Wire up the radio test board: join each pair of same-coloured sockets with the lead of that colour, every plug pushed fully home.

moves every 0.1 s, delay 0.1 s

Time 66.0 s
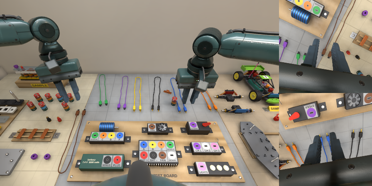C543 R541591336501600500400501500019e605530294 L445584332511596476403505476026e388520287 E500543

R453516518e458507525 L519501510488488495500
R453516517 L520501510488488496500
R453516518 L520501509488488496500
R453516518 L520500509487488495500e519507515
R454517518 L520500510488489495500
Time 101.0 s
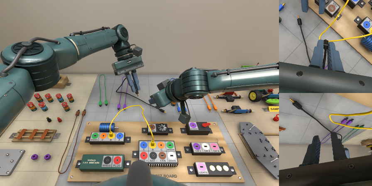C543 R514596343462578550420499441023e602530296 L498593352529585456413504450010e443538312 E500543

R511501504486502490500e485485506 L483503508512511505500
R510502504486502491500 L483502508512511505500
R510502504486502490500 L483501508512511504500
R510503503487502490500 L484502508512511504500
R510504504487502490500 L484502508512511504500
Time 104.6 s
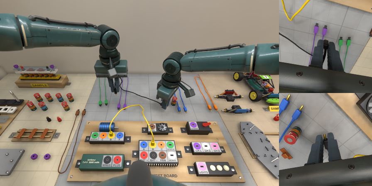C543 R528611349497600503441501419011e585531305 L476594352500600500400500500010e419519306 E500543

R485482495511505512500 L499498452
R484490494511505513500 L499498452
R485492495512505513500 L500498453
R485494495512505512500 L500498452e488490490
R485495494511506512500 L499498452e490489490
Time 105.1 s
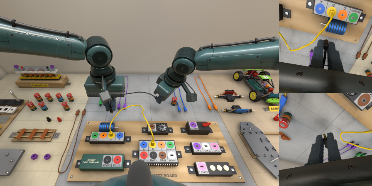C543 R520601347477594524434503425010e595526300 L475593326500600500400500500010e408513299 E500543

R485496494511506513500 L499499452e491490491
R485497494512505513500 L499502453e494494494
R485496494512505512500 L499508458e498498498
R486496494511505512500 L499513464e502500501
R486496494511505513500 L500517475e504503505
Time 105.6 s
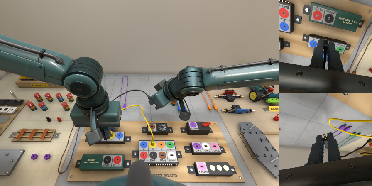C543 R512598343461579547425503433010e601531297 L474594300500600500400500500010e405509296 E500543

R488496495511505512500 L500516488
R492497498507503507500 L500510496
hold
L500500500
R500500500
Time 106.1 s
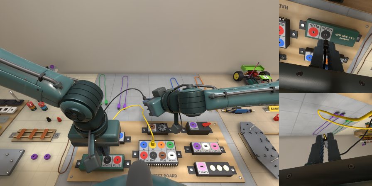C543 R507597341453565560421500439010e603541296 L474601293500600500400500500010e406511297 E500543

L500501500
L500507500
L500513501
L500516501
L500516501
L500513501
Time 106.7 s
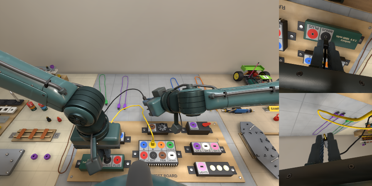C543 R507597341453565560421500439010e603541296 L474605293500600500400500500010e408514299 E500543

L500510500
L500506500
hold
hold
L500506500
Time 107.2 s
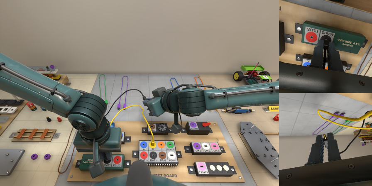C543 R507597341453565560421500438010e603541296 L474609293500600500400500500010e409517301 E500543

L500509500
L500511500
L500513500
L500511501
hold
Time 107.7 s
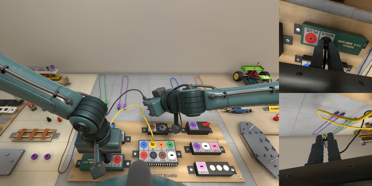C543 R507597341453565560421500438010e603541296 L474611294499600500400499500010e409518302 E500543

hold
L500504500e501499500
L500500500500500499500
L500499500
hold
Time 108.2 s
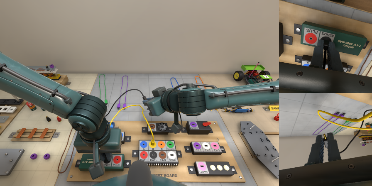C543 R507596341453565560421500438010e603541296 L474610293500600500400500500010e409517301 E500543

hold
hold
L500498500500500500510
L500498500500500500508
L500499500
hold
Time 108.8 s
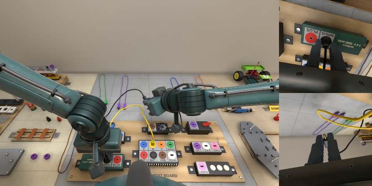C543 R507596341453565560421500438010e603541296 L474610293500600500400500500019e409516301 E500543

L500498500
L500485500
L501471501499499500500
L503463504495495498500
L505462510491492497500
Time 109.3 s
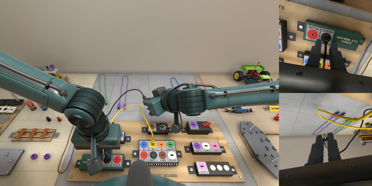C543 R507596341453565560421500438010e603541296 L474603293500600500400500500018e407513298 E500543

L510469521488490496500
L516478533487488496506
L519484540487487496500e512507511
L521486542487488495500e518509514
L521486543487488495500
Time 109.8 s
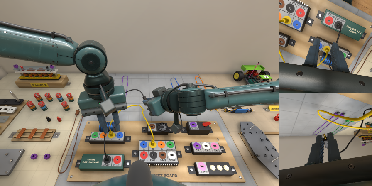C543 R507597341453565560421500439010e603541296 L481588307509597479402505479024e406513298 E500543

L521487544487487496500
L521486545487487496500
L521486544487487495500
L520487542488488495500
L519489540489488496500e539514512
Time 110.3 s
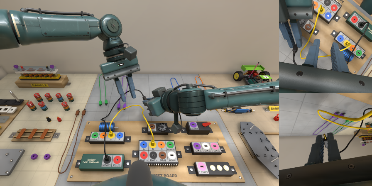C543 R507597341453565560421500439010e603541296 L492581328523589460409505458024e420521307 E500543

L522499530490489497500
L524512518491490497500e533527509
L520520506494493498500e519525505
L512520496497496499500e502516501
L506512494
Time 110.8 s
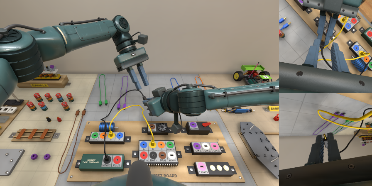C543 R506597341453565560421500439010e603541296 L505582343538577449420500440024e438533311 E500543

hold
L500501500
hold
L499501500
L498508502496500497500
L496517504490500493500
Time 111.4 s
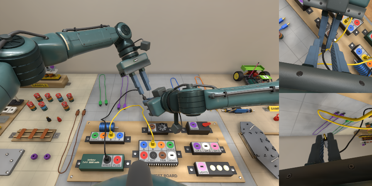C543 R507597341453565560421500438010e603541296 L506585342539576449421500439024e437535311 E500543

L497521502491500492500
L499519500495500495500
L500512499
L500506499499500500500
hold
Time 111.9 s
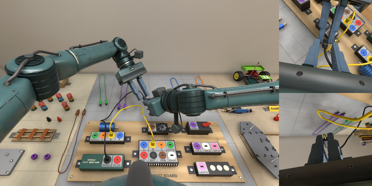C543 R507597341453565560421500439010e603541296 L505594343546566440421500439024e442546311 E500543

hold
L501500500500500500476
hold
L500500500
hold
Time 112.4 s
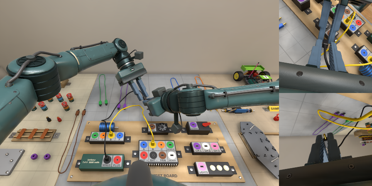C543 R506597341453565560421500438010e603541296 L506594343546565440421500439012e442546311 E500543

hold
hold
R501500501501501500513
hold
hold
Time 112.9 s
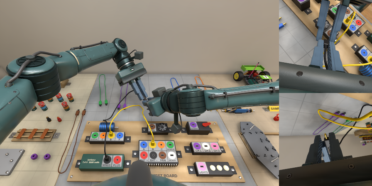C543 R507597341453564561421500439020e603541296 L505594343546565440421500439010e442546311 E500543

hold
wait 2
R512497494497501500500 L496497500503503501500
R526494490495503499500 L492494499507505502500
R537497498491507496500 L494494490511507504500
R541501509487510495500e515477486 L500496480513510505500
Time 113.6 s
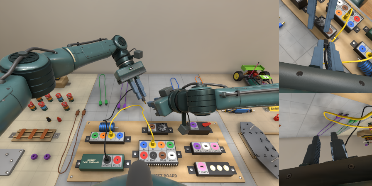C543 R514595339456568559419498442023e607539292 L503593342542571443418502443010e439544312 E500543

R542503516485511495500 L502497475513510505500
R542503518485511495496 L504497474513510504500
R541503518485511494500 L505497473513510504500
R541504517485511494500 L505498473513511505500
R535503514485511495500 L505498473513511505500
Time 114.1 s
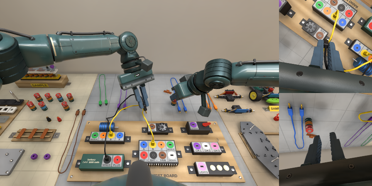C543 R537597348475586544408493461019e613530287 L505591328525587457408507461010e429533310 E500543

R528502512486511495500e493492506 L505497473513510504500
R518500508486510495500e487490511 L505497472513510504500
R508499504485510495500e483494515 L506497471513510505500
R498500500485511494500e478494518 L506498470513510505500
R491503497486511494500 L506498469513510504500
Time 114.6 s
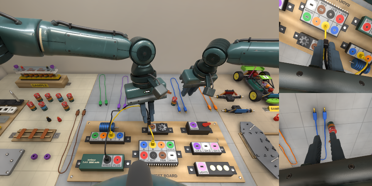C543 R548598352490597521402493482019e608527290 L508590312510597478402506482010e429522309 E500543

R490513497487510495500 L507499465513510504500
R494525497488509496500 L508502463513510505500
R498528498491507497500 L507514470510508504500
R500523499495504498500 L504526483506504502500
R500513500 L501526497502502501500
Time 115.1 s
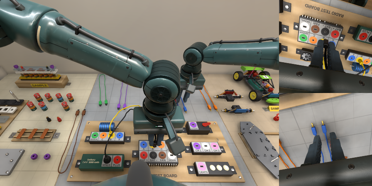C543 R544607351499600501400499499019e596529300 L511594295500600499400500499010e439512307 E500543

L500519507
R501500500 L500510506
L500503503
R500500500
hold
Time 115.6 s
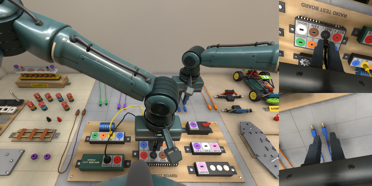C543 R545610351500600500400500500019e595531301 L511601297500600500400500501010e443516308 E500543

hold
L500505500498500500500
L500511500496500500500
L500514501496500500500
L500514501497500500500
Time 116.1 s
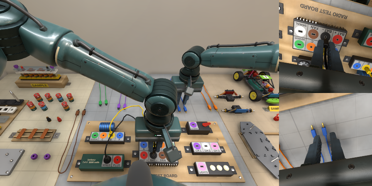C543 R545610351500600500400500500019e595531301 L511604297500600496400500500010e442518309 E500543

L500512500
L500509500
L500505500
hold
hold
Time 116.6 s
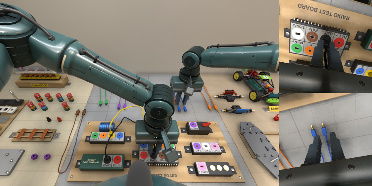C543 R545610351500600500400500500019e595531301 L511609297500600495400500501010e443522310 E500543

hold
R501509498 L500505500
R501519496 L500509500
R501523496 L500511500
R501522497500501500500e499507501 L500512500
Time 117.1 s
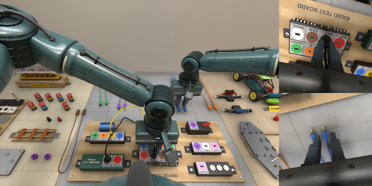C543 R545615350500600500400500500019e595533301 L511610297500600494400500501010e443523310 E500543

R501518498e497504502 L499512500
R500512500e498503501
R500507501e500504500
hold
R500502500
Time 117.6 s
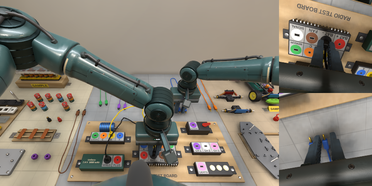C543 R545622349500600500400500501019e594537302 L511611297500600495400500501010e443524310 E500543

hold
R500500501
hold
hold
hold
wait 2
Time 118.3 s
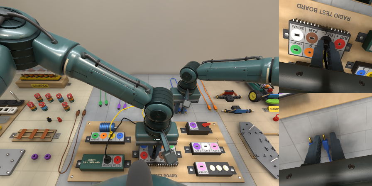C543 R545622349500600500400500501019e594537302 L511611297500600495400500501010e443524311 E500543

R501501501
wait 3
L500504500
L500499500
L500498500
hold
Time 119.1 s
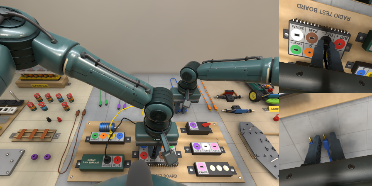C543 R545623349500600500400500501019e594537301 L511611297500600495400500501010e443523310 E500543

hold
hold
L500500500
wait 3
R499500500500500500481 L500500500500500500510
L500500500500500500508
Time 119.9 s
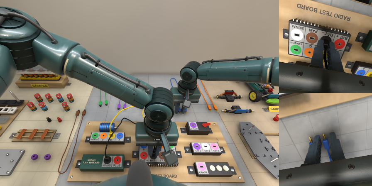C543 R545623349500600500400500501018e594537302 L511611297500600495400500501010e443524310 E500543

R500500500
hold
hold
hold
R500486500 L497485502499499499500
R501469503 L492470505497498499500
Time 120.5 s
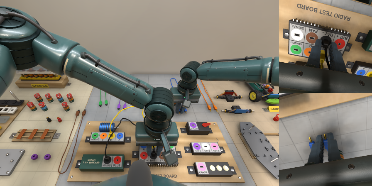C543 R545623349500600500400500501010e594537302 L511611297500600495400500501018e443524310 E500543

R503455513 L480466512494494498500
R507449524 L468471520491490497500
R510450535e487481505 L461478524489488496500
R511455543 L459483525488488496506
R512457548502500501500 L458485526487487496500
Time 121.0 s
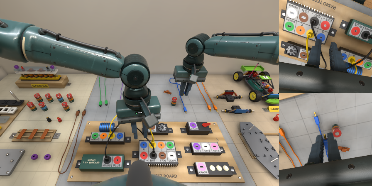C543 R548599359500600500400500501010e593528301 L498595305506598482401504486018e422520307 E500543

R513458548504500503500 L459486526487487496500e462507485
R516453544507500505500 L459485527487487496500
R516449534510499507500 L459484527488488496500
R517447512513497508500e522479487 L459485526488488496500
R517447490514495509500e548475472 L460486525488488497500
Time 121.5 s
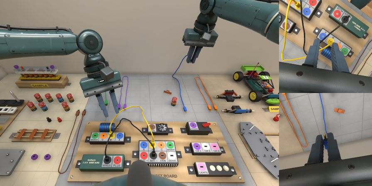C543 R556574382492599509400492499010e581523306 L476586320521590462408506462024e402525299 E500543

R514452471514493509500 L463485523488488497500
R509458460513492508500 L465486523489489497500
R506462452513491506500 L470489521491491497500
R504463449513491505500 L478491515493493498500
R504463448513491505500e538503452 L487495508496496499500
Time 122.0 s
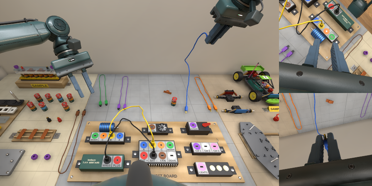C543 R562548366475591533404480482010e610515284 L456578333537578450419501442024e396529296 E500543

R503463448513490505500e532505453
R503459451515489504500
R503453456517488503500
R505445471518487501500
R508438488517487499500
